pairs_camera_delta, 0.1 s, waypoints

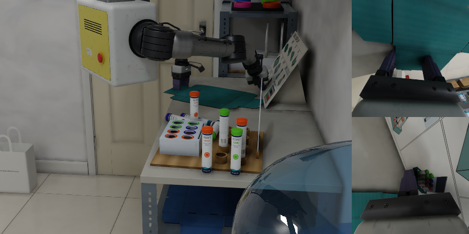R 400 -144 2272, 41 63 66, 91 -18 -38, 0. L 24 -149 2353, -4 96 27, -53 21 -82, 63. Base. Camera 1528, 0 -94 -34

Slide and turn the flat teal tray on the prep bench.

R: position x=+16 y=+4 z=-5 rotation rx=-0.1 ry=+0.3 rz=-1.7 grip=+1 | L: position x=-5 y=+9 z=-10 rotation rx=-1.5 ry=-0.9 rz=+1.2 grip=-3 | base forward=+0 left=+0 turn_left=+0.0
